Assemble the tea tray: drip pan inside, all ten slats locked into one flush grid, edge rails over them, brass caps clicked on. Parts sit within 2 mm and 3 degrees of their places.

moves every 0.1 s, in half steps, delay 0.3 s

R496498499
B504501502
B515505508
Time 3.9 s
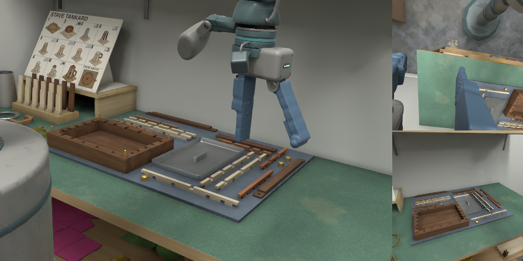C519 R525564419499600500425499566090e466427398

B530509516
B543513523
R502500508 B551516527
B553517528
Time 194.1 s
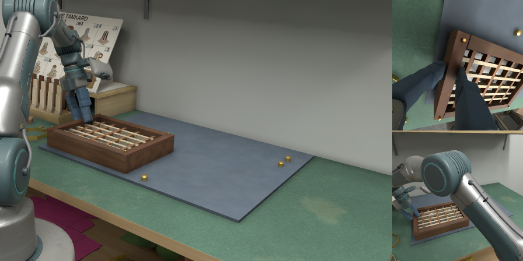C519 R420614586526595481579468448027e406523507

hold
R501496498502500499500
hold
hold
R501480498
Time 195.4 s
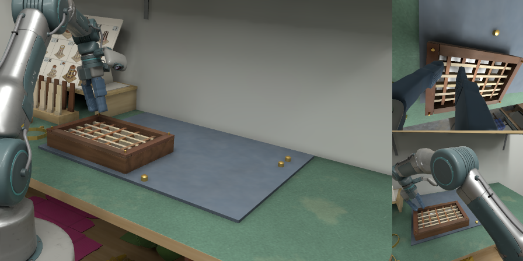C519 R435605586522596481572471437030e413521506

R621514501505532503500
R606534501503528503500
R585548500502522501500
R554552501502514499500
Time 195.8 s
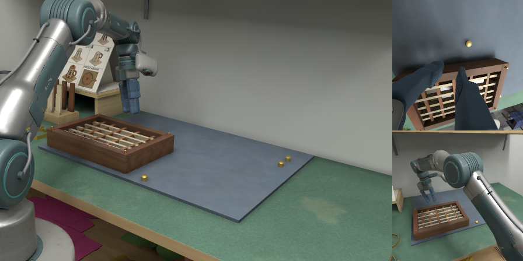C519 R461606588513597480555476420030e427527509

R525544499502506499500
R506524498
hold
hold
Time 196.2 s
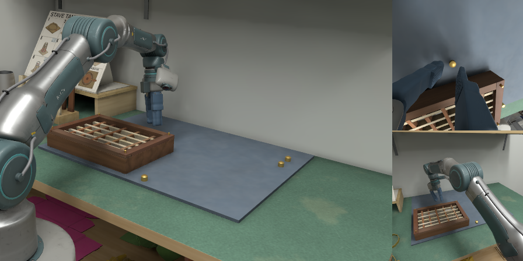C519 R477616588509598480544478413030e438537512

R499498496
hold
R501500496500500500492
R501502496
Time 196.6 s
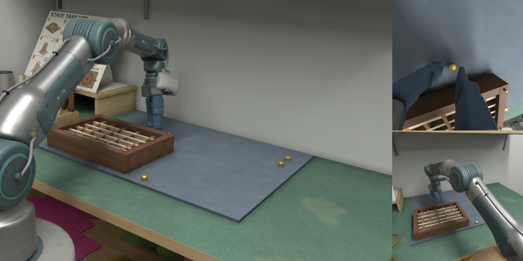C519 R477618588509598480544478413030e439538513

R501508496
R500512494
R502514493
R502512493
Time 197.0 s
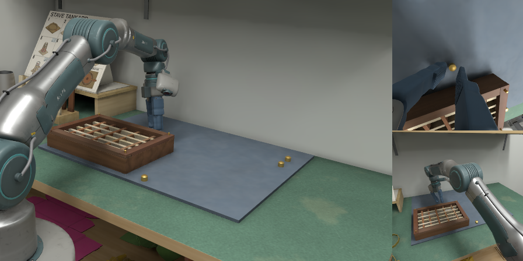C519 R477619588509598480544478413022e439538513

R501512496
R501514496
R501514496
R501512498
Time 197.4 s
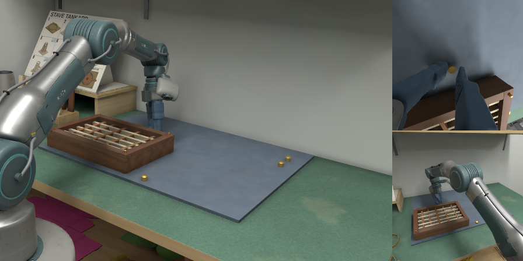C519 R477623587509598480544478413022e439538513

R499508498
R499506498
R499502496
R499500496
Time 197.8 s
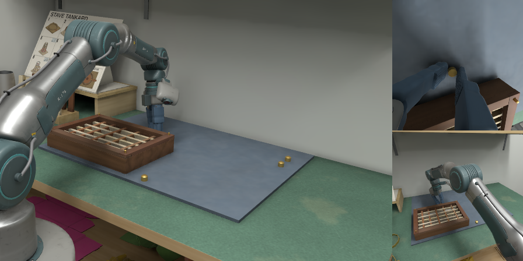C519 R477626587509598480544478413022e440539513

hold
hold
R499498498500500500478
hold
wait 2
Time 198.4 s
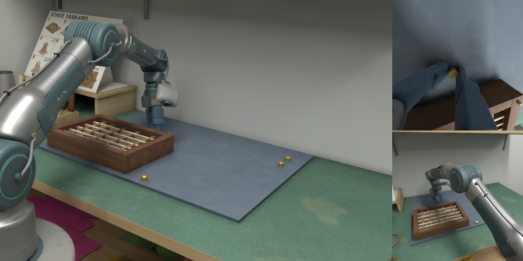C519 R477627587509598480544478413022e440539514

hold
hold
hold
hold
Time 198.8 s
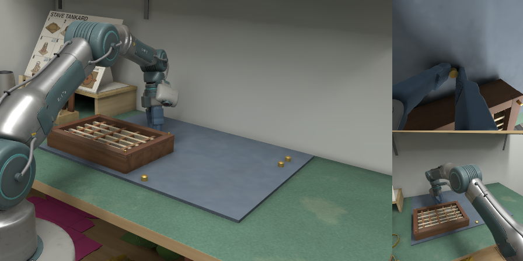C519 R477627587509598480544478413017e440539514

R501482496
R499466496
R490440493500504500500
R474426489500508500500
R448422478500516500500
R422430468500522500500
R403446461498526501500
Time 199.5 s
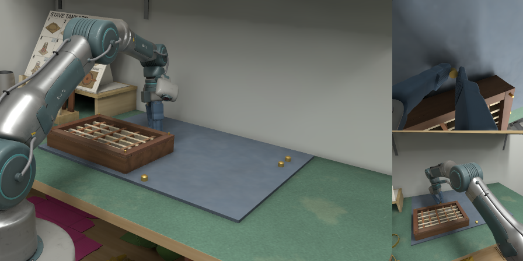C519 R476621587509598480543478412017e439537512

R394464458498528501500
R392480456498530501500
R389486455499532502500
R389492455499532502500
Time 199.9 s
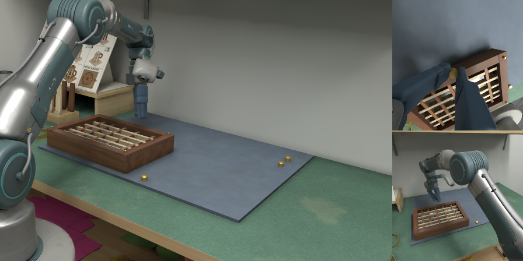C519 R462607582507598479529478407017e431524506

R390496457497532503500
R388498457497532503500
R388498457499532502500
R387498455499532502500
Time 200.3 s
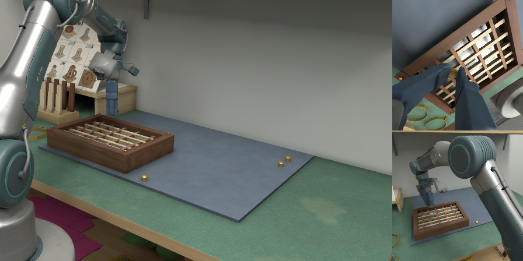C519 R439604573502597477508477403017e421513497

R392498456499532502500
R402504462499528502500
R418512467499522502500
R450522479499514502500
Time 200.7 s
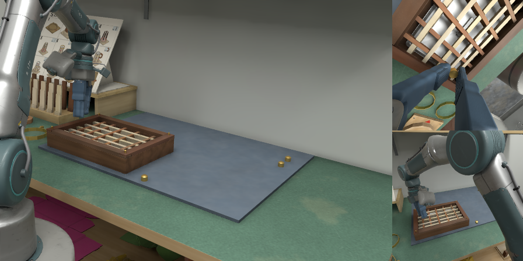C519 R415604564496597476485476404017e413507491

R479526492
R497518497501502502500
hold
hold
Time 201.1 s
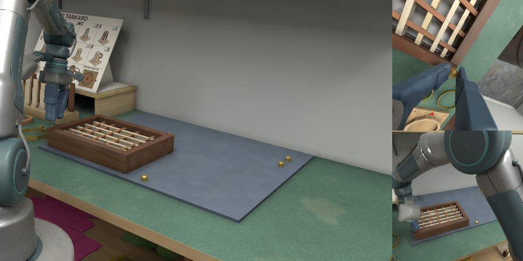C519 R398607558493597476470475408017e407504487

hold
hold
R501502498
R501506498
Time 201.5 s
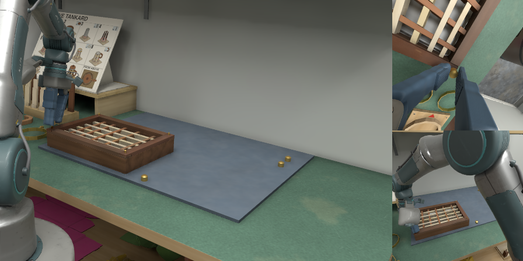C519 R398609558492597476469475408017e407505487

R501506498
R499504498
R499502498
hold
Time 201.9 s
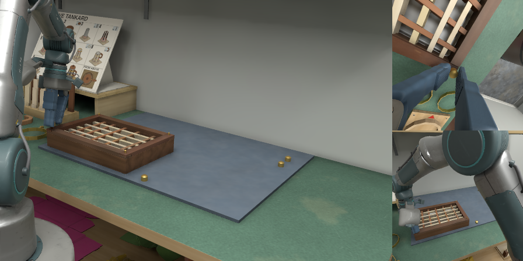C519 R398610558492597476469475408017e407505488

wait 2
R501500498
R501504498
R501508498
R499508498
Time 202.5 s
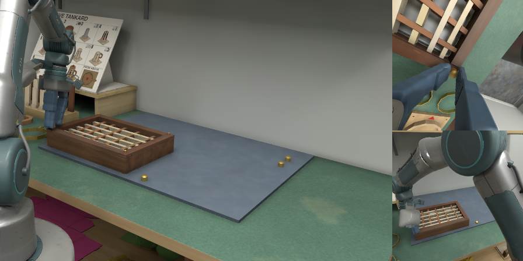C519 R398611558492597476469475408017e407505488

R499508498
R499510498500498500500
hold
R501508498500500500500
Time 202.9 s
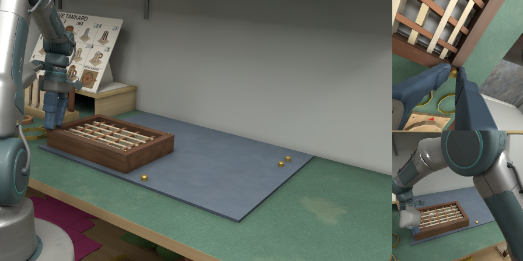C519 R398612558492597477469475408017e407505489

hold
hold
R501502498
R501494498
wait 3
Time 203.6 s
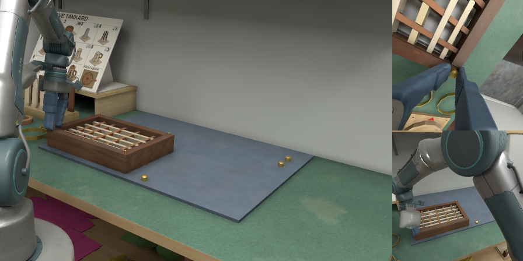C519 R398612558492597477470475408016e407506489

R501494498500500500510
R501494498500500500505
hold
hold
hold
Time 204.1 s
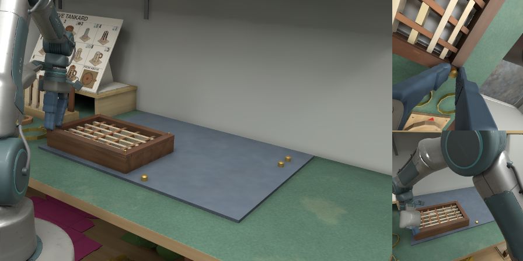C519 R398612558492597477470475408017e407505488

hold
hold
R499498496
R498498494
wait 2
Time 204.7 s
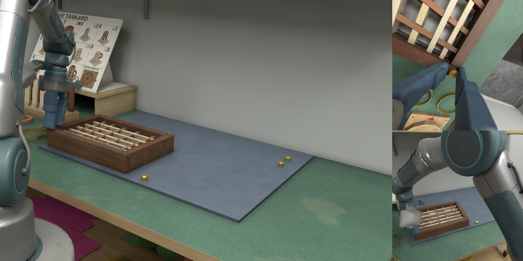C519 R398612558492597477469475408022e407505488

R501496498
hold
R501490498
R499476496
R513466488502504499500
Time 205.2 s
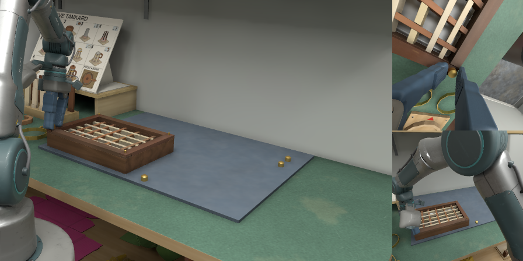C519 R398612558492597477469475408022e407505488

R538464472502510499500
R566472454502518499500
R585486442502526499500
R596496435501530498500
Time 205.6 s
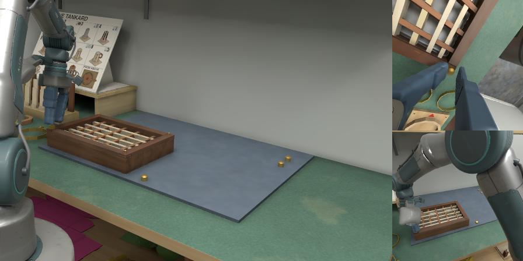C519 R399607556492597477468476409022e407503486

R597498432501530498500
R597496432499528498508
R599496432499528498500
R599498432499530498500
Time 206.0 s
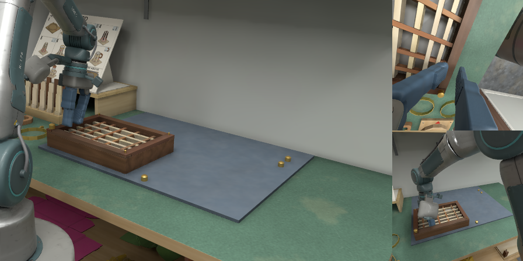C519 R417605544488597481451477416022e414497475

R599498432501530498500
R599498432499530498500
R599500432499528498500
R598504434499528498500
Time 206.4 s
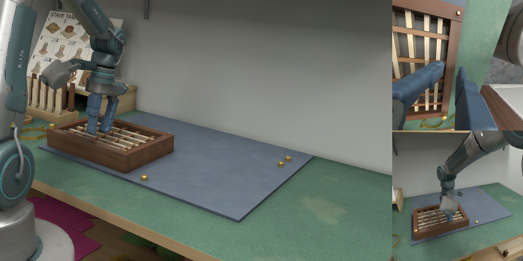C519 R438605531484598485434478429030e421493465

R598512434498528499500
R589528441498526499500
R573546450498522499500
R550552465498516499500
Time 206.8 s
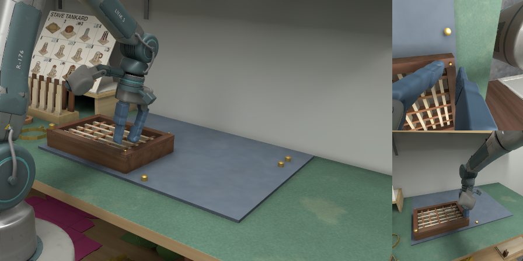C519 R458606517481598489420478444030e427491457

R527548480499508498500
R510534491
R501516498499500498500
hold
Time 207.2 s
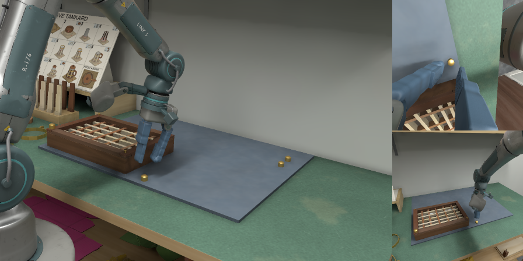C519 R472615508479597491413477457030e435493457

hold
R498496499
R498500499500500500492
R498504499
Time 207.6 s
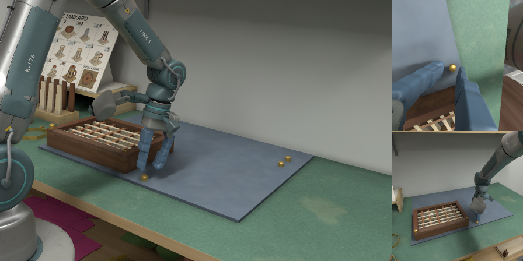C519 R473618508479597491413477457030e437494459

R496510499
R494512500
R493514498
R495512497
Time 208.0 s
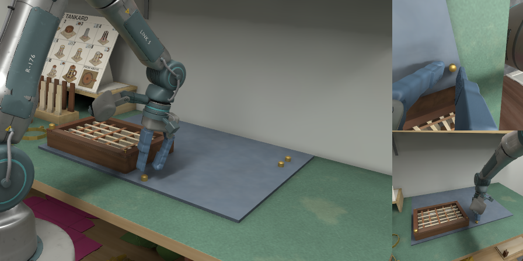C519 R473619508479597490413477457023e437494460

R498512499
R498514499
R498516499
R498514499
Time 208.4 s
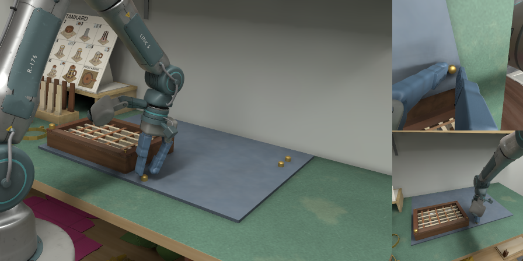C519 R472622508479597490413477457022e438495461

R499510498
R499506498
hold
R498500501
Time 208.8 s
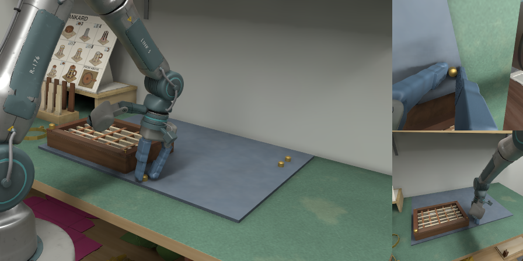C519 R472626508479597490413477457022e440496463

R498500501500500500478
hold
hold
R499498498
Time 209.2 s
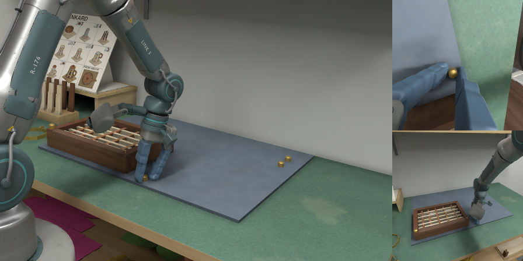C519 R472627508479597490413477457022e440496463

hold
hold
hold
hold
R498498501
